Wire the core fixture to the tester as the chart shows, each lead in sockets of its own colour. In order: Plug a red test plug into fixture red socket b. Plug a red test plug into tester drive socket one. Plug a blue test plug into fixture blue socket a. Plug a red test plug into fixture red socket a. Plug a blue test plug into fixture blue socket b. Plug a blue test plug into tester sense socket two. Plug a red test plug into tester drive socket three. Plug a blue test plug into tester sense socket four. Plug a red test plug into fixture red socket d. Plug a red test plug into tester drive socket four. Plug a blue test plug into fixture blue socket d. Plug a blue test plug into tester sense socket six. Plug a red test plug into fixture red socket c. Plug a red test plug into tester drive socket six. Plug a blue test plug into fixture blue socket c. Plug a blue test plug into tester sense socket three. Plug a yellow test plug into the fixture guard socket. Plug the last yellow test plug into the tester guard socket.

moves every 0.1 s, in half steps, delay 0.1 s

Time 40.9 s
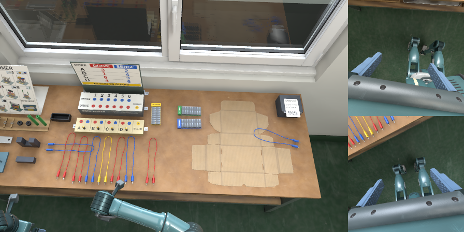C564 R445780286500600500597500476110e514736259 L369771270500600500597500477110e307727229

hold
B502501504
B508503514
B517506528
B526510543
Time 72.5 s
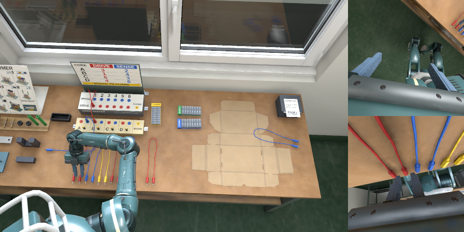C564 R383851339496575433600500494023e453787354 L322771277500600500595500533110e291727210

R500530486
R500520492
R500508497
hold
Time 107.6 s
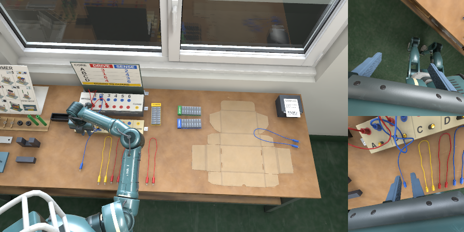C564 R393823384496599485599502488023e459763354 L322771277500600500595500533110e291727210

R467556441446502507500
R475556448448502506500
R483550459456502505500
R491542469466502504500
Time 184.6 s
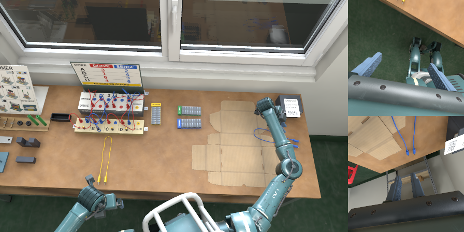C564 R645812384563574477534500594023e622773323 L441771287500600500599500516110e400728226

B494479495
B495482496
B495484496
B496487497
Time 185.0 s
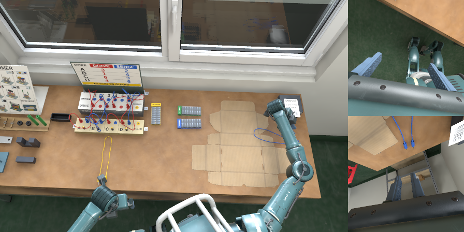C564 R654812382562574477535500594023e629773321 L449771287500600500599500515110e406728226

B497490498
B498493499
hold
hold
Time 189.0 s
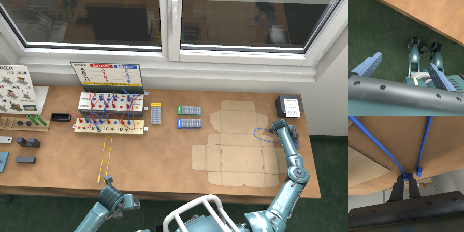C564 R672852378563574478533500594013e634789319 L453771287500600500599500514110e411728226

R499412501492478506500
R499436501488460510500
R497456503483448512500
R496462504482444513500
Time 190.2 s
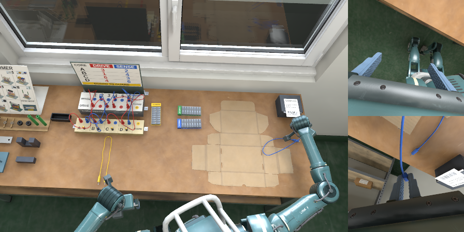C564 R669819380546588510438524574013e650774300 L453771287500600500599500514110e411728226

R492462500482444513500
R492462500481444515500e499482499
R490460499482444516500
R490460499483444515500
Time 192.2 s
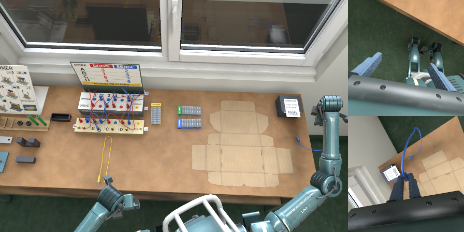C564 R663770379530593519478526406013e645757304 L453771287500600500599500514110e411727226

R499444504502446474500
R499444504505446474500
R497444506505446474500e509490476
R496444504503446473500
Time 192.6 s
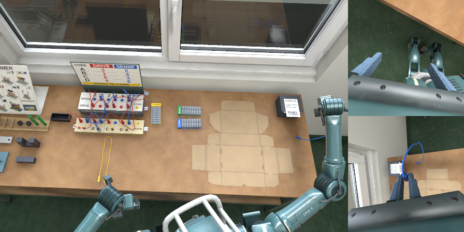C564 R663758380537586535521529407013e647755300 L453771287500600500599500514110e411728226

R494444503502446474500
R493444504504446476500
R492444503505446474500
R487446502503444473500
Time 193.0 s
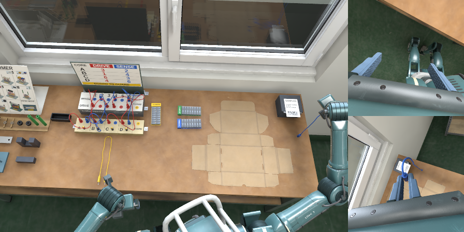C564 R662747381535579550556525421013e648753298 L453771287500600500599500514110e411728226

R480448501503444473500
R473450499505446474500
R465456497505446474500
R456462494503446473500
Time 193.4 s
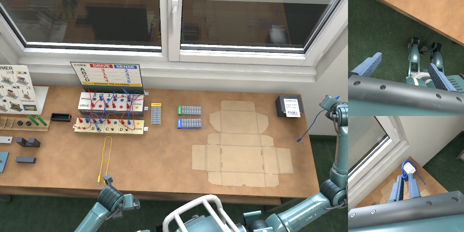C564 R657735381525570567589511455013e649752295 L453771287500600500599500514110e411728226

R435470488504454479500
R405474476501470490500
R379482468500484497500
R365488466499488499500e489480506
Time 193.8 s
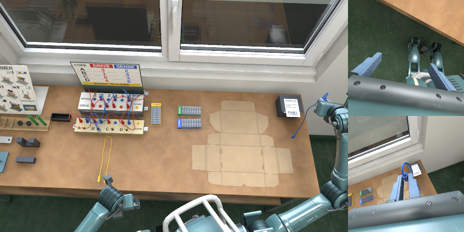C564 R644729378514567573598501481013e649752295 L453771287500600500599500514110e411728226

R362494466500490500500
R363494464499490501500
R360494464499490501500
R360494464499490501500
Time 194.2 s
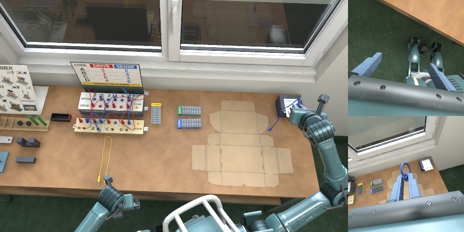C564 R612727370508566574599500489013e644746299 L453771287500600500599500514110e411728226

R363494464500488500500e460456528
R363494464500488500500e451448525
R363494464500490500500e445438517
R362494463500490500500e435438516
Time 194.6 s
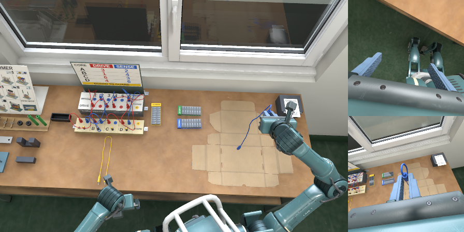C564 R583725362502566575600500497013e634735304 L453771287500600500599500514110e411728226

R362492463500488500500e428438515
R363494464499488501500e422436506
R363494464499490501500e415438505
R362494463501490501500e407448508
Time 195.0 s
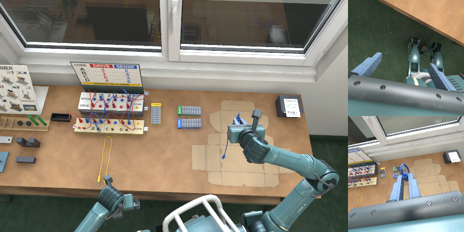C564 R553724355497567574600500504013e618722306 L453771287500600500599500514110e411728226

R362492463501488501500e400456510
R363492464500488500500e395462506
R370494465500490500500e395468500
R382496468500490500500
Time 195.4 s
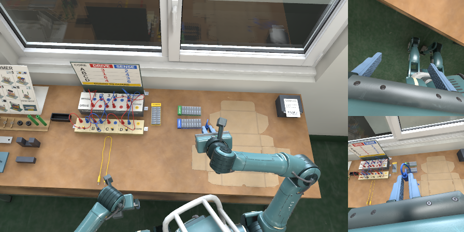C564 R528723348492567574599500511013e602715307 L453771287500600500599500514110e411728226

R403494474501492501500
R429496482501494501500
R456498489
R483498495500498500500
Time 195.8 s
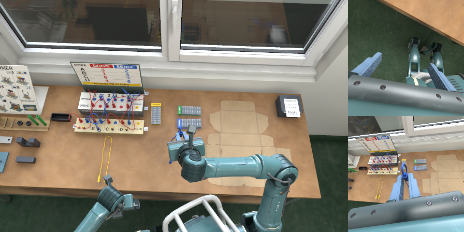C564 R506722342488567574599500517013e582711306 L453771287500600500599500514110e411728226

hold
hold
R500500500
hold
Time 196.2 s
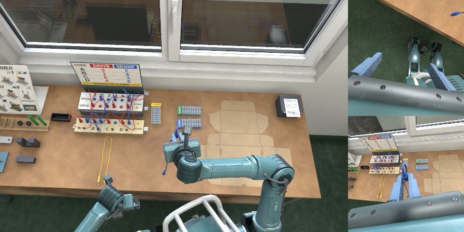C564 R505721341487567574599500517013e582711306 L453771287500600500599500514110e411728226

hold
hold
hold
hold
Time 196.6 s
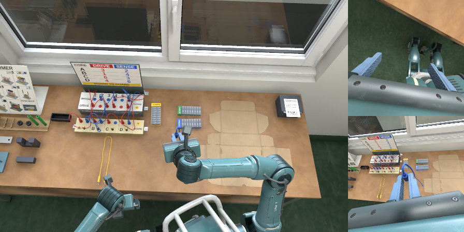C564 R504721341487567573599500517013e582711306 L453771287500600500599500514110e411728226

hold
hold
hold
hold
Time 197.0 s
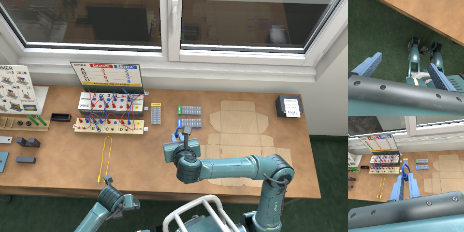C564 R504721341487567574599500517013e582711306 L453771287500600500599500514110e411728226

hold
hold
hold
hold
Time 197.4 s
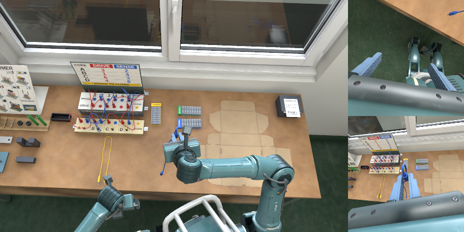C564 R504721341487567574599500517013e582711306 L453771287500600500599500514110e411728226

hold
hold
hold
hold
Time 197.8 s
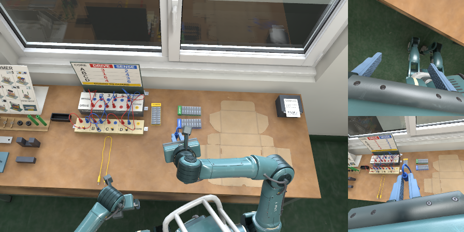C564 R504721341487567574599500517013e582711306 L453771287500600500599500514110e411728226

hold
hold
hold
hold
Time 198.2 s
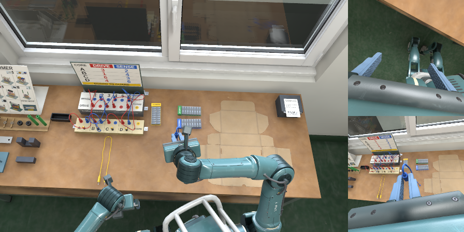C564 R504721341487567574599500517013e582711306 L453771287500600500599500514110e411728226

hold
hold
hold
hold
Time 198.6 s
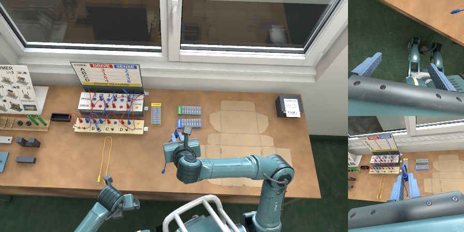C564 R504721341487567574599500517013e582711306 L453771287500600500599500514110e411728226

hold
hold
hold
hold
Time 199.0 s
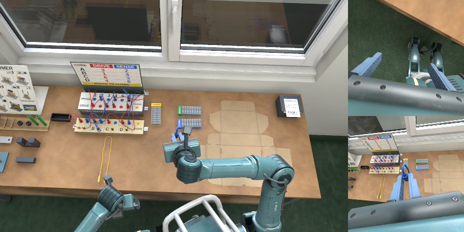C564 R504721341487567574599500517013e582711306 L453771287500600500599500514110e411728226

hold
hold
hold
hold
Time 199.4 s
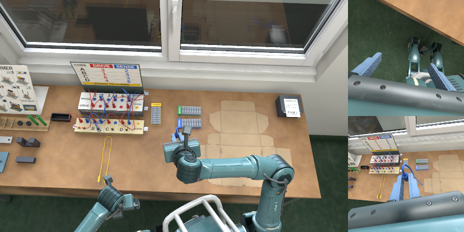C564 R504721341487567574599500517013e582711306 L453771287500600500599500514110e411728226

hold
hold
hold
hold
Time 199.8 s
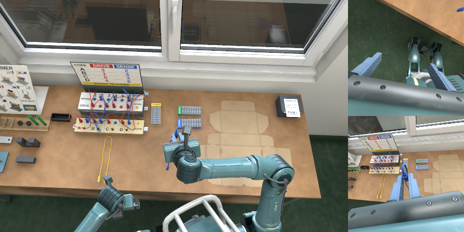C564 R504721341487567574599500517013e582711306 L453771287500600500599500514110e411728226

hold
hold
hold
hold
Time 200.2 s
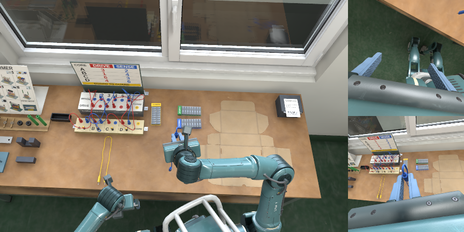C564 R504721341487567574599500517013e582711306 L453771287500600500599500514110e411728226

hold
hold
hold
B501502501
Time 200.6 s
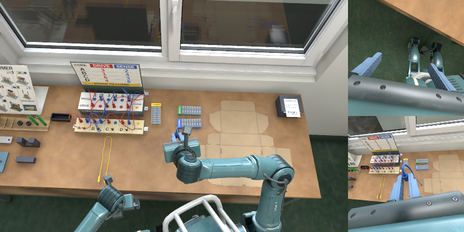C564 R504721341487567574599500517013e582711306 L453771287500600500599500514110e411728226

B502505501
B502508502
B503511502
R500500500 B504514503
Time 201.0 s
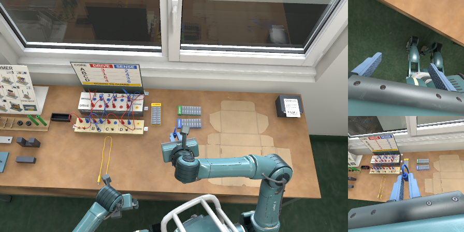C564 R502722342487567573598500518013e578711306 L451771287500600500599500515110e408728226

B505517504
B505519505
B506522505
B507524505
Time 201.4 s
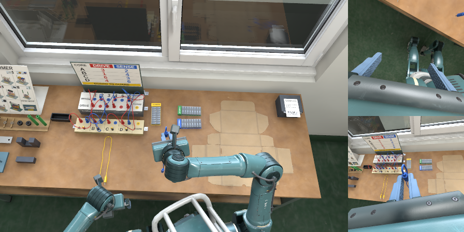C564 R494722343486567573598500519013e572711308 L444771287500600500599500516110e402728226

B508527506
B508529507
B509531507
B510533507
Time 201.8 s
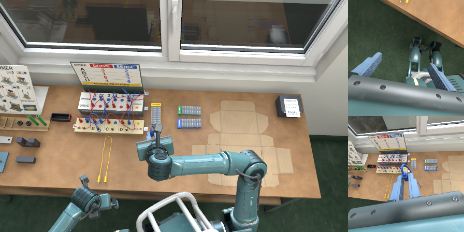C564 R481722343485567573598500520013e559711310 L432771287500600500598500518110e391728225

B510534508
B510536509
B510537509
B511539509
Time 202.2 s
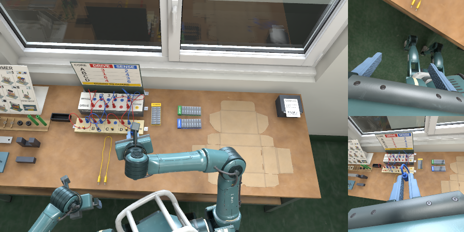C564 R464722344483567573597500523013e543711312 L416771287500600500598500520110e377728224

B512539509
B512540509
B512541509
B511541509
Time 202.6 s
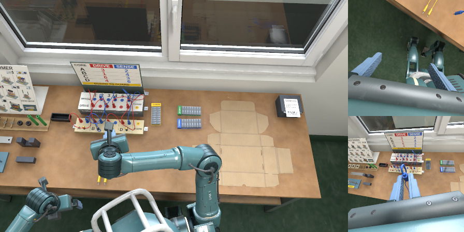C564 R442722345481567572597500525013e519711316 L395771286500600500597500523110e356728222

B511541509
B512541510
B512541510
B512540509
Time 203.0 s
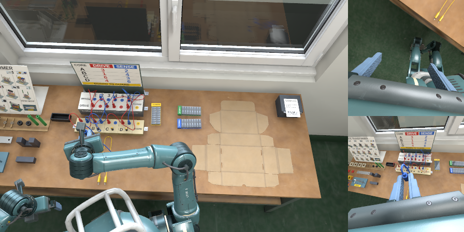C564 R423721345479567572596500528013e504711317 L378771285500600500597500525110e343728220

B511540509
B511539509
B510538509
B510536508
